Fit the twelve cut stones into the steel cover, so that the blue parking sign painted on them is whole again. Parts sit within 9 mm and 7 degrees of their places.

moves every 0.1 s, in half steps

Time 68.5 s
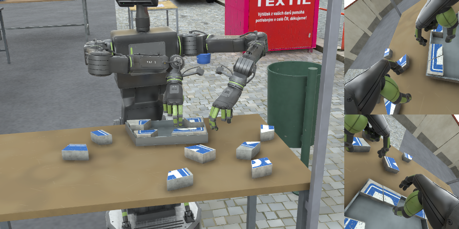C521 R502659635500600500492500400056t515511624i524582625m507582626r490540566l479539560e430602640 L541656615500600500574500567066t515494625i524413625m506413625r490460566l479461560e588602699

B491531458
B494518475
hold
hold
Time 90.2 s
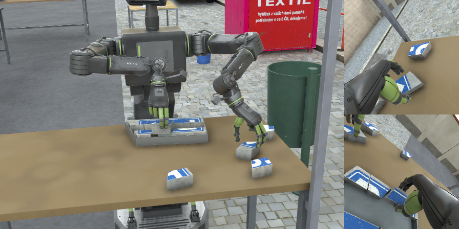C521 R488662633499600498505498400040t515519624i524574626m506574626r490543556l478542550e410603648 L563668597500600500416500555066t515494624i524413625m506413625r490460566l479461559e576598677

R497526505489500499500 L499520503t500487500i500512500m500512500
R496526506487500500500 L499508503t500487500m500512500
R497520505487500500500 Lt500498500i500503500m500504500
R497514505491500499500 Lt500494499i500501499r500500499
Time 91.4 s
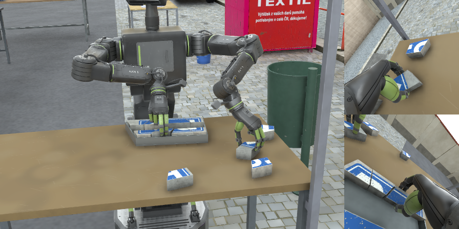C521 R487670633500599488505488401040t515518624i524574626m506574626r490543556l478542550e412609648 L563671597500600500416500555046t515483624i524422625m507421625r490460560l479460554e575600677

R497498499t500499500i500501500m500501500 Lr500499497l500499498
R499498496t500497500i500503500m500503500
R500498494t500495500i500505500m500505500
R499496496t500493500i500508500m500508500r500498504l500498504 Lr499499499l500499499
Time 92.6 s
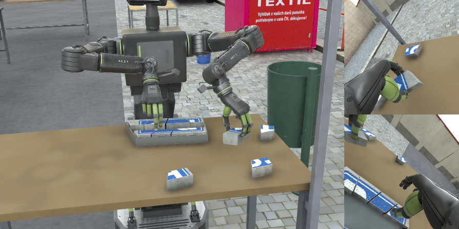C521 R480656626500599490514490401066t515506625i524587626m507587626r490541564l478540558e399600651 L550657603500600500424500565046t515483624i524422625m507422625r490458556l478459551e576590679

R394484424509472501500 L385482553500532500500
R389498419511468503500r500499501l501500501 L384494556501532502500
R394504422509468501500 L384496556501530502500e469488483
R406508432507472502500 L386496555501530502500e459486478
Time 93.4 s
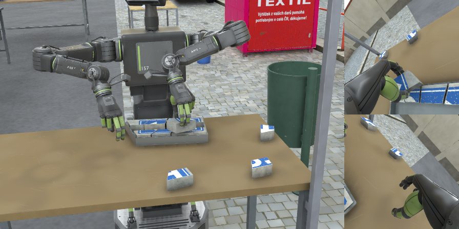C521 R445656601500600500546500411066t515506625i524587626m507587626r490540566l479540559e370602666 L499655626500600499461501592046t515483624i524422625m507422625r490458556l478459551e560585672

L388498556501532502500e428496475
L388500556500530500500e425500477
L392502555500530500500e422504480
L406504548501526502500e432506485
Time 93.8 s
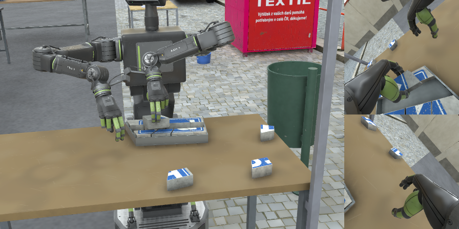C521 R445656600500600500546500411066t515506625i524587626m507587626r490540566l479540559e370602666 L475656638501600499484501599046t515483624i524422625m507422625r490458556l478459551e544584667

L425504540501522502500e444508489
L454504526501514502500e460508494
L479500513500508500500e480504498
L495498504e494500500
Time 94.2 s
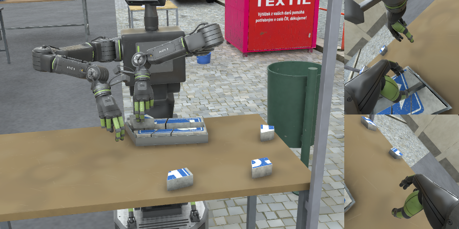C521 R445656600500600500546500411066t515506625i524587626m507587626r490540566l479540559e370602666 L463658644501600500495500600046t515483624i524422625m507422625r490458556l478459551e535585666

hold
hold
hold
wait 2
R503498503 L505496503
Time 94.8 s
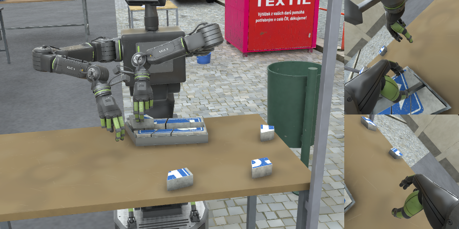C521 R445656600500600500546500411066t515506625i524587626m507587626r490540566l479540559e370602666 L463658644501600500495500600046t515483624i524422625m507422625r490458556l478459551e535585666

hold
L505496503
R503496503
hold
hold
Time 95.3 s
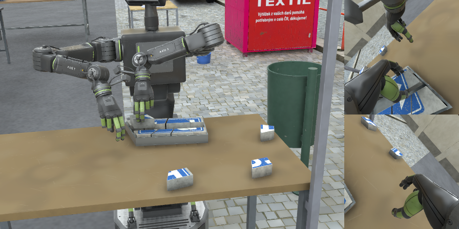C521 R445656600500600500546500411066t515506625i524587626m507587626r490540566l479540559e370602666 L464658644501600500495500600046t515483624i524422625m507422625r490458556l478459551e535585666

hold
L501500504
L501506504498500501500
L501514504
L501518504
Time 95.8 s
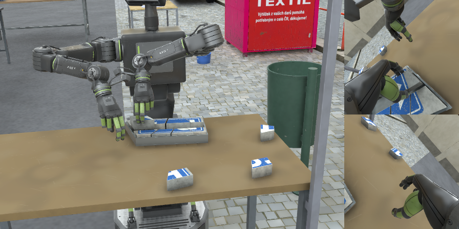C521 R445656600500600500546500411066t515506625i524587626m507587626r490540566l479540559e371602666 L464660644500600499495501600046t515483624i524422625m507422625r490458556l478459551e535587665

L499522503
L499520503
L501516502
L503510501
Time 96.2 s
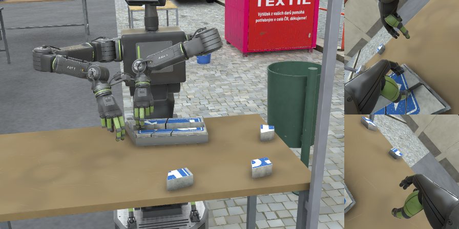C521 R445656600500600500546500411066t515506625i524587626m507587626r490540566l479540559e371602666 L463665644500600499496501600046t515483624i524422625m507422625r490458556l478459551e534590664

L501504502
L501500504
hold
Lt504472493i498516498m499515496r500499500
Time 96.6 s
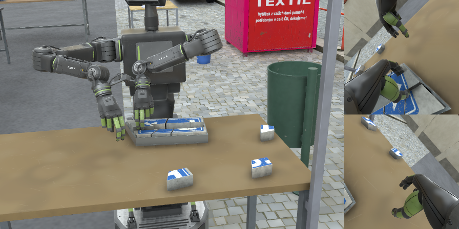C521 R445656600500600500546500411066t515506625i524587626m507587626r490540566l479540559e371602666 L463666644500600499495501600046t515483624i524422625m507422625r490458556l478459551e533591664

hold
L501498502t503476494i498513498m499513497
L501496502t500489498i500505499m500505499
Lt499500500i501499500m501499500r500501500
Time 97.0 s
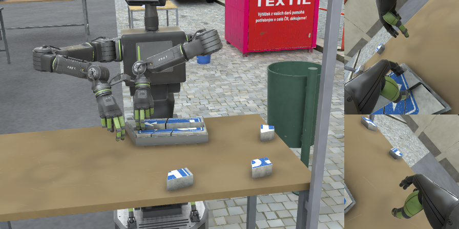C521 R445656600500600500546500411066t515506625i524587626m507587626r490540566l479540559e371602666 L463667644501600499495501600047t517484624i524422625m506422625r490457556l478459551e533591664

Lt499502500i501497500m501497500
L503494501t499504500i500495500m500495500
L503488501t499508500i500492500m500492500r500502502l500501501
L505482503t499505500i499498500m499498500r500501506l500502505
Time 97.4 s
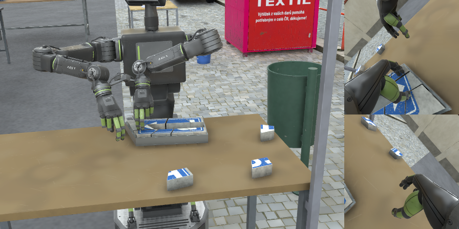C521 R445656601500600500546500411066t515506625i524587626m507587626r490540566l479540559e371602666 L463665644500600499495501600057t515488624i524417625m507417625r490459557l478459551e534590664

L520470502500494500500t500506500i499496500m500496500r500501506e513476506
L538458500500488500500t500503500l500501503
L568460496500480500500m500497500r500500502l501500502
L597474495500472500500r500500502
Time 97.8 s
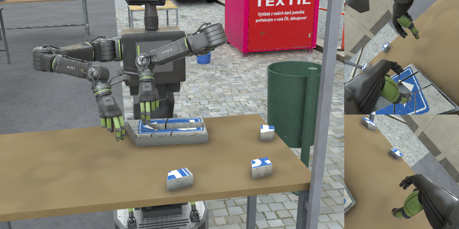C521 R445656601500600500546500411066t515506625i524587626m507587626r490540566l479540559e371602666 L471658643500600499487501599066t515494624i523413625m507413625r490460563l478461556e540585666

L618482494500464500500r500500502l501500502e582486523
L626484492500460500500r500500502l500500502e582486530
L628486491500460500500r500500502e584490535
L630488492501460497500l500500502e587496540
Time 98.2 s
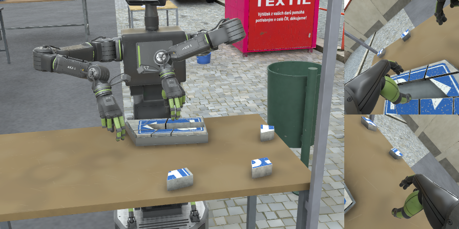C521 R446656600500600500546500411066t515506625i524587626m507587626r490540566l479540559e370602666 L497655641500600499460501592066t515494624i523413625m506413625r490460565l479461558e559582673

L628490493501460497500e584500544
L628494493500460500500e582504549
L628496493500460500500e577508552
L630498492499460498500e571512554
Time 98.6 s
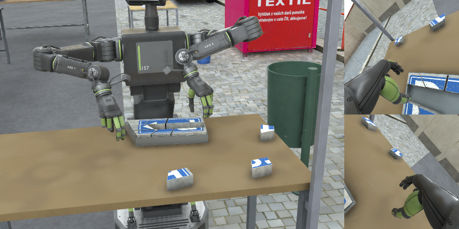C521 R446656600500600500546500411066t515506625i524587626m507587626r490540566l479540559e370602666 L525654639500600500435500576066t515494624i523413625m506413625r490460566l479461560e577583683

L628500491499460498500e564514552
L628502491500460500500e558514554
L628508491500460500500
L628510491499460498500
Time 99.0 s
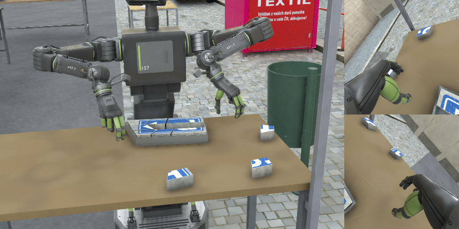C521 R446656601500600500546500411066t515506625i524587626m507587626r490540566l479540559e370602666 L553655637500600500415500553066t515494624i523413625m506413625r490460566l479461560e590587695

L626512492499460498500
L624514492499460498500e529520535
L610514495500466500500e520512527
L591512495500472500500
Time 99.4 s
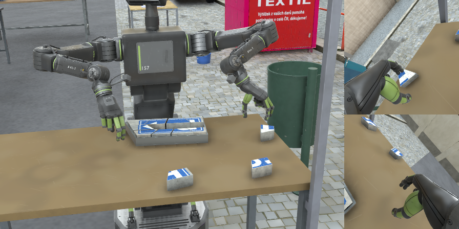C521 R446656601500600500546500411066t515506625i524587626m507587626r490540566l479540559e370602666 L579658635500600500404500527066t515494624i523413625m506413625r490460566l479461560e597591703

L560508497499480498500
L532504500499490498500
L511500501499496498500
hold
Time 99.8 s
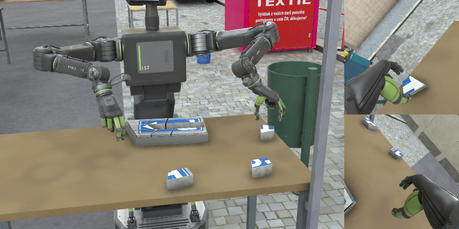C521 R446656601500600500546500411066t515506625i524587626m507587626r490540566l479540559e370602666 L588660634500600500401500517066t515494624i523413625m506413625r490460566l479461560e598593705

hold
hold
hold
L496496501
L494496502
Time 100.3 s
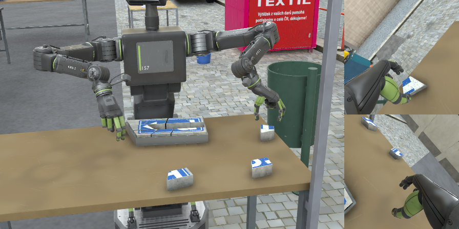C521 R446656601500600500546500411066t515506625i524587626m507587626r490540566l479540559e370602666 L588660634500600500401500517066t515494624i523413625m506413625r490460566l479461560e598593705

hold
hold
hold
L500504500
L500514500
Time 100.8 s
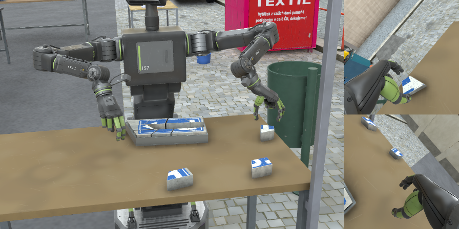C521 R446656601500600500546500411066t515506625i524587626m507587626r490540566l479540559e370602666 L588660634500600500401500517066t515494624i523413625m506413625r490460566l479461560e598593704

L501528502500498500500
L501540502
L501540502
L499534503t500494500i500506500m500506500
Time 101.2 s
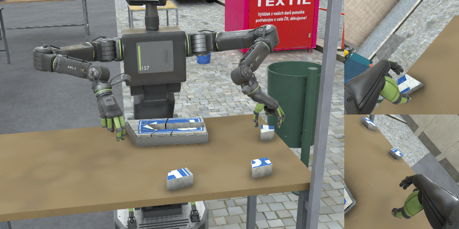C521 R446656600500600500546500411066t515506625i524587626m507587626r490540566l479540559e370602666 L588668634500600500401500516066t515494624i523413625m506413625r490460566l479461560e598596702

L499520503t500488500i500512500m500512500
L498508501t500488500i500512500m500512500
L498502501t500489500i500510500m500510500
Lt500495500i500501500m500501500l500500499
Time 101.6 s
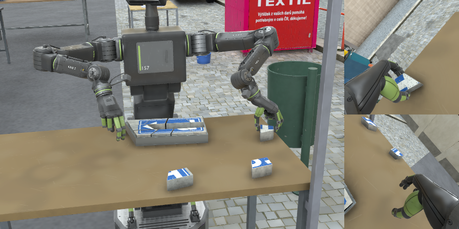C521 R446656601500600500546500411066t515506625i524587626m507587626r490540566l479540559e370602666 L588671634500600500401500516048t515486625i524423626m506423626r490460566l479461560e598597702

Lt501484497i499505499m500505498r500500497l500500497
Lt502473494i499510498m499510497
Lt502473494i499512498m499511497r500500497l501500497
Lt502471493i499517497m499516496r500500497l501499498
Ll501499498
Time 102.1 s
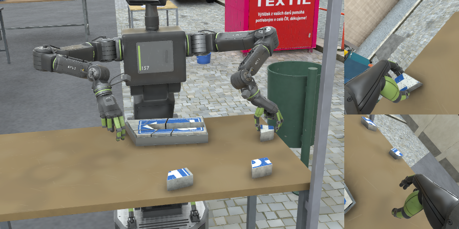C521 R446656601500600500546500411066t515506625i524587626m507587626r490540566l479540559e370602666 L588671634500600500401500516046t515484624i523423625m506422625r490460562l479460556e597597702

Lm500516496r500500497l500500498
L499498503i499516497r500500497l500500498
L499490503
L494478502500502500500r500499497l500499498
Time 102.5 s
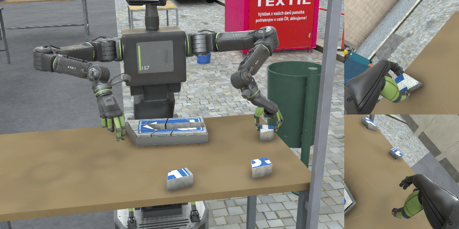C521 R446656600500600500546500411066t515506625i524587626m507587626r490540566l479540559e370602666 L588671634500600500401500516046t515484624i524423625m506423625r491460559l479460553e598597702

L478454503500508500500
L453436505500516500500
L418430508500530500500r499499499l500499499
L386438513498540501500e485468488
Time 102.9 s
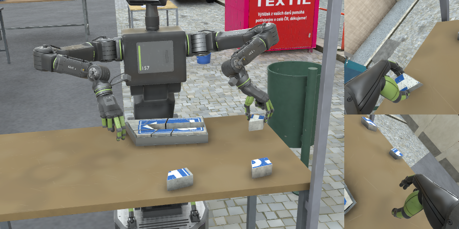C521 R446656601500600500546500411066t515506625i524587626m507587626r490540566l479540559e370602666 L575659635500600500405500533046t515484624i524423625m507423625r490458557l478459552e597593703

L368460515500548500500e473470471
L360482515500552500500r500499499l500500499e465476457
L357494514501552502500e458482449
L358496516501552502500e450482445
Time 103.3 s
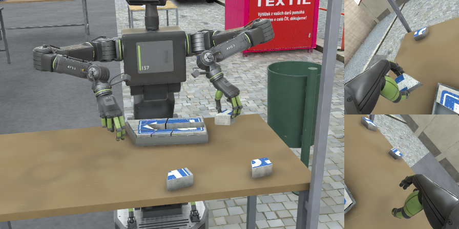C521 R446656600500600500546500411066t515506625i524587626m507587626r490540566l479540559e370602666 L545655638500600500424500565046t515484624i524423625m507423625r490458556l478458551e590587695

L358498516501552502500e442486441
L358496516501552502500e434488440
L358496516501552502500e427490440
L358496516500552500500e421492442
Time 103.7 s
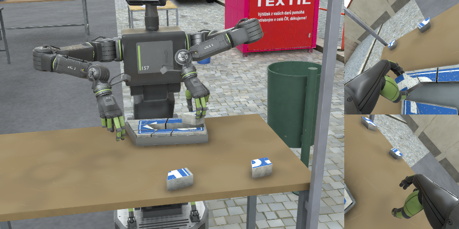C521 R446656601500600500546500411066t515506625i524587626m507587626r490540566l479540559e370602666 L518655641500600500451500587046t515484624i524423625m507423625r490457556l478458551e576585682

L360500515500552500500e419494447
L364504516501550502500e417502454
L382504514499544503500e427506463
L406504510499536503500e441508474
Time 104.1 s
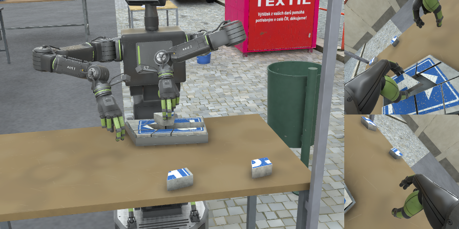C521 R445656600500600500546500411066t515506625i524587626m507587626r490540566l479540559e370602666 L486657644501600500489500599046t515484624i524423625m507423625r490457556l478458551e558584671

L443502506501522502500e463506485
L474500504501510502500e483504493
L494498502
hold
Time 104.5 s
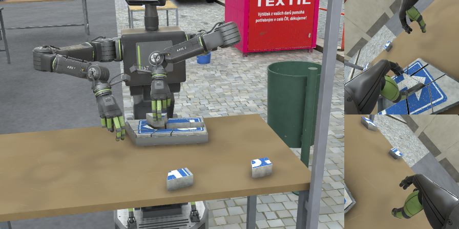C521 R446656600500600500546500411066t515506625i524587626m507587626r490540566l479540559e370602666 L480658644500600500496500600046t515484624i524423625m507423625r490457556l478458551e552585669

hold
L501496502
hold
L503498503499500498500t503470493r500499500
L505502503499500496500
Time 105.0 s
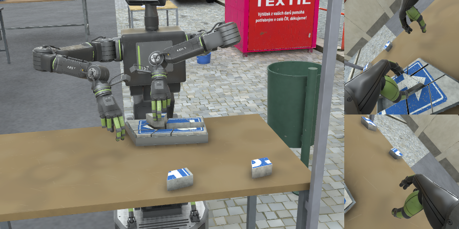C521 R445656600500600500546500411066t515506625i524587626m507587626r490540566l479540559e370602666 L480658644501600500496500600046t515484625i524423625m507423625r490457556l478458551e552585669

L505508503498500494500
L503514503498500494500
L501520504
L501524502
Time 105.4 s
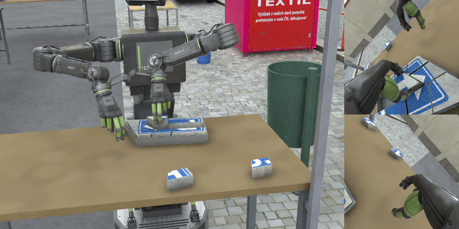C521 R445656600500600500546500411066t515506625i524587626m507587626r490540566l479540559e370602666 L481661645504600499496501600046t515484625i524423625m507423625r490457556l478458551e550587668

L501520502
L501516502
L501510502
L501504502
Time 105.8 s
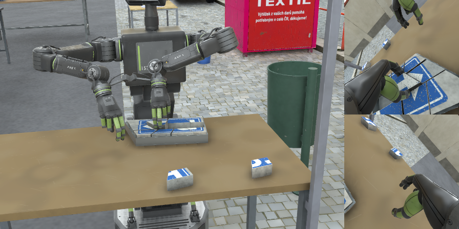C521 R445656600500600500546500411066t515506625i524587626m507587626r490540566l479540559e370602666 L480666644504600499496501600046t515484625i524423625m507423625r490457556l478458551e549590667

hold
hold
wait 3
L505498503
hold
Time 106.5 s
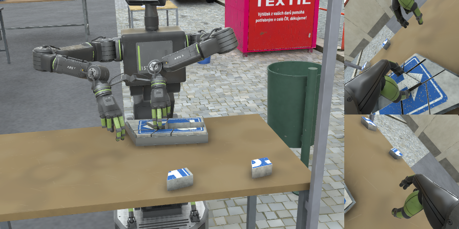C521 R445656600500600500546500411066t515506625i524587626m507587626r490540566l479540559e370602666 L480666644504600499496501600046t516484625i524423625m507423625r490457556l478458551e549590667

L503496503
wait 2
Lt502477495i499512498m500511497
Lt500492499i500504499m500504499
Lt500501500i500499500m500499500
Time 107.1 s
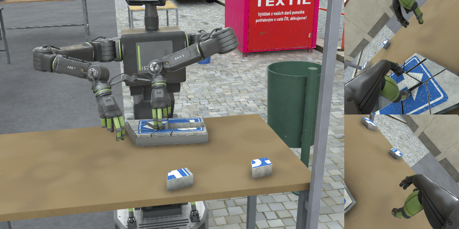C521 R445656600500600500546500411066t515506625i524587626m507587626r490540566l479540559e370602666 L481666644504600499496501600047t516485625i524423625m507423625r490457556l478458551e549590667

L501494502t500503500i500497500m500497500
L503488501t500504500i500495500m500495500
L503478503t500507500i500492500m500492500r500502503l500501504
L503468503501500504500t500505500i500494500m500495500r500501503l500501503e510478509
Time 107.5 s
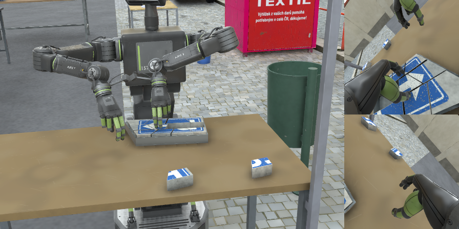C521 R445656601500600500546500411066t515506625i524587626m507587626r490540566l479540559e370602666 L481664644504600499496501600057t516489625i524418625m507418625r490457557l478459551e550589667

L503462501502500506500t500502500i500497500r500502506l501502506
L503474503502500506500r500501503l500500503
L503488503l500500503
L501496502501500502500r500500502l500500502
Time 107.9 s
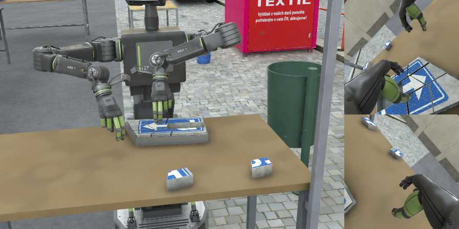C521 R445656601500600500546500411066t515506625i524587626m507587626r490540566l479540559e370602666 L481659645501600500496500600062t515492625i524415625m507415625r490459561l478460556e553586669

hold
Lr500500502
Lr500500502l501500501
Lr500500502 B501500501
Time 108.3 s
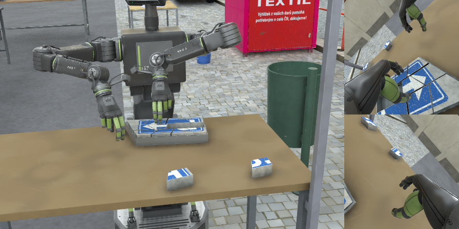C521 R445656600500600500546500411066t515506625i524587626m507587626r490540566l479540559e370602666 L481659644500600500496500600062t515492625i524415625m507415625r490459564l478460558e553586669

B508496509
Lr500501501l500501501 B520491524
Lr500501501 B534485540
B543482549
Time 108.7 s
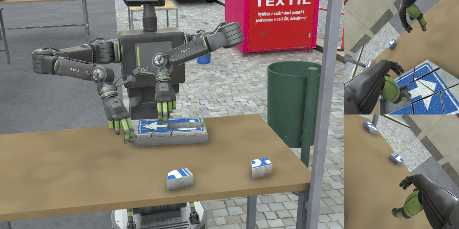C521 R455655589500600499553499415066t515506625i524587626m507587626r490540566l479540559e374602651 L486658636500600500487500599062t515492625i524415625m507415625r490460566l478461560e555586666

B545481551
B540483546
B530487535
B516494519
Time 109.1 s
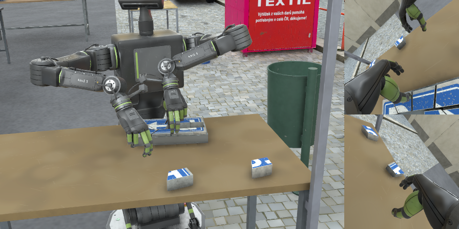C521 R470657569500600501564501423066t515506625i524587626m507587626r490540566l479540559e383602620 L495659619500600501475499597062t515492625i524415625m507415625r490460566l478461560e561586660

hold
hold
hold
hold
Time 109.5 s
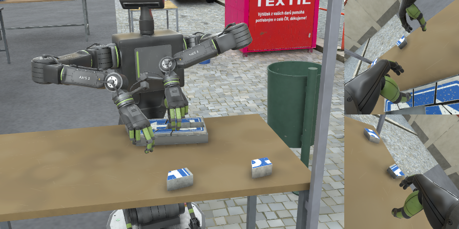C521 R470655572500600499564500423066t515506625i524587626m507587626r490540566l479540559e383602619 L496658622500600500475500597062t515492625i524415625m507415625r490460566l478461560e561586660

hold
hold
hold
hold
